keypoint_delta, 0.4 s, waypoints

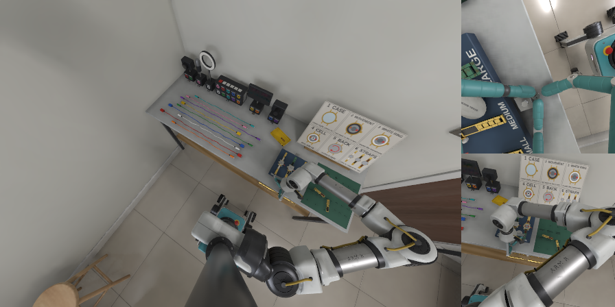R 302 973 140, 1 100 0, -99 1 -10, 11, tips 0 -11 166, 11 6 167, -11 6 167. Base. Camera 952, 0 93 36, 100 1 0

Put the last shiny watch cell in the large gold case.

R500502501492500498509500500t500502499i496497498m505497498 B500500500
